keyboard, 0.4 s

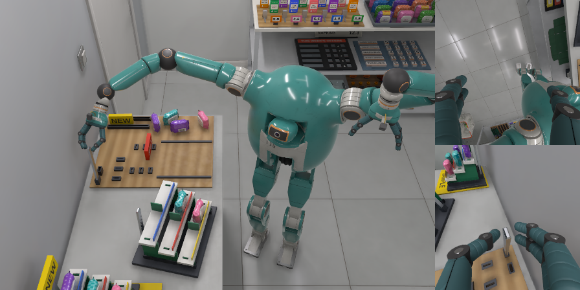R -545 1306 1233, -29 63 -72, -95 -9 30, 23, tips 0 -21 146, 12 19 147, -12 19 147. L 497 1021 989, 0 100 0, -93 0 38, 126, tips 0 75 145, 12 -74 147, -12 -74 147. Base. Camera 1543, -1 73 69, 100 1 0

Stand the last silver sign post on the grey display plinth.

R> f25 s1 x9 thumb 0 5 0 index 0 -6 0 middle 0 -6 0
